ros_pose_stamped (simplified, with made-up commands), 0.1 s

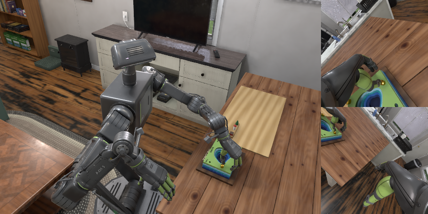R 302 -420 1085, -1 0 -100, 100 0 -1, 96, tips 15 -12 123, 21 106 124, 4 106 125, -13 107 122, -28 104 102. L 565 -95 934, 0 0 -100, -91 41 0, 31, tips 15 -24 124, 24 -69 125, 6 -70 125, -10 -42 64, -22 -39 59. Base. Camera 447 -947 1829, -20 79 -58, 96 27 2
right_pose: {position: {x: 0.3017, y: -0.4205, z: 1.0846}, orientation: {x: -0.709, y: -0.706, z: 0.004, w: 0.001}}
right_gripper: {position: 0.0960}
right_thumb: {thumb_x: 0.0149, thumb_y: -0.0121, thumb_z: 0.1231}
right_index: {index_x: 0.0211, index_y: 0.1057, index_z: 0.1242}
right_middle: {middle_x: 0.0039, middle_y: 0.1063, middle_z: 0.1253}
right_ring: {ring_x: -0.0125, ring_y: 0.1067, ring_z: 0.1216}
right_little: {little_x: -0.0282, little_y: 0.1044, little_z: 0.1022}
left_pose: {position: {x: 0.5654, y: -0.0952, z: 0.9340}, orientation: {x: -0.542, y: 0.840, z: -0.002, w: 0.002}}
left_gripper: {position: 0.0308}
left_thumb: {thumb_x: 0.0146, thumb_y: -0.0237, thumb_z: 0.1245}
left_index: {index_x: 0.0235, index_y: -0.0695, index_z: 0.1255}
left_middle: {middle_x: 0.0064, middle_y: -0.0696, middle_z: 0.1251}
left_ring: {ring_x: -0.0099, ring_y: -0.0419, ring_z: 0.0638}
left_little: {little_x: -0.0218, little_y: -0.0392, little_z: 0.0587}
base: {forward: 0.0000, left: 0.0000, turn_left: 0.000}

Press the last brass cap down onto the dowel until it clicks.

right_pose: {position: {x: 0.3013, y: -0.4201, z: 1.0849}, orientation: {x: -0.708, y: -0.706, z: 0.004, w: 0.000}}
left_pose: {position: {x: 0.5648, y: -0.0950, z: 0.9246}, orientation: {x: -0.542, y: 0.840, z: -0.003, w: 0.002}}
left_gripper: {position: 0.0306}
left_thumb: {thumb_x: 0.0148, thumb_y: -0.0237, thumb_z: 0.1237}
left_index: {index_x: 0.0235, index_y: -0.0692, index_z: 0.1254}
left_middle: {middle_x: 0.0064, middle_y: -0.0692, middle_z: 0.1252}
left_ring: {ring_x: -0.0099, ring_y: -0.0418, ring_z: 0.0645}
left_little: {little_x: -0.0208, little_y: -0.0387, little_z: 0.0596}
